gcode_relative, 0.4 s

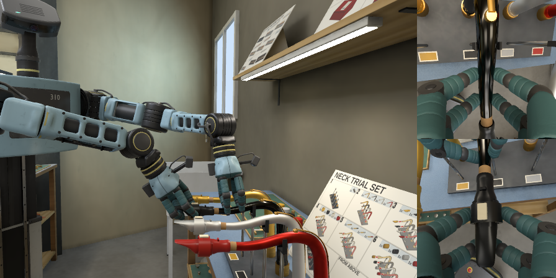R 593 66 182, 39 44 -81, 54 -82 -18, 28, tips 17 -22 130, 19 22 130, -19 4 124, -19 -5 125. L 689 133 192, 25 -12 -96, 53 -82 24, 12, tips 19 13 130, 19 -14 131, -19 -14 131, -19 12 131. Base. Camera 1005 -603 427, -47 88 -7, 88 47 1

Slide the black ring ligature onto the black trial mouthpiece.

T1 G91 G1 X0.8 Y0.5 Z0.3 A0.0 B0.0 C0.0 S14.0
T1 M100 (thumb) 0.3 0.6 -3.9
T1 M100 (index) 1.0 -1.4 6.1
T2 G91 G1 X-1.6 Y-1.7 Z0.2 A0.0 B0.0 C0.0 S0.0
